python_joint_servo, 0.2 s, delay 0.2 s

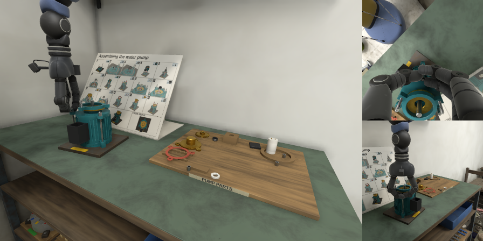R joints 87 20 -111 107 -70 -9 147, 641 4 128, 0 0 -100, 87 49 0, 0, tips 0 -11 158, 15 0 157, -15 14 161. Torso joints 890. Base. Camera 141 -498 303, 93 20 -30, 22 -97 4
arm.servo_j([1.525, 0.346, -1.932, 1.871, -1.224, -0.154, 2.563])
arm.gripper.move(0.000)
arm.move_thumb(0.000, -0.011, 0.158)
arm.move_index(0.015, 0.000, 0.157)
arm.move_middle(-0.015, 0.014, 0.161)
torso.move(0.890)
base.move(0.000, 0.000, 0.000)

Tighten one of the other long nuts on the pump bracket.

arm.servo_j([1.549, 0.345, -1.940, 1.879, -1.218, -0.133, 2.626])
arm.gripper.move(0.008)
arm.move_thumb(0.000, -0.017, 0.158)
arm.move_index(0.015, 0.011, 0.158)
arm.move_middle(-0.015, 0.019, 0.161)
torso.move(0.881)
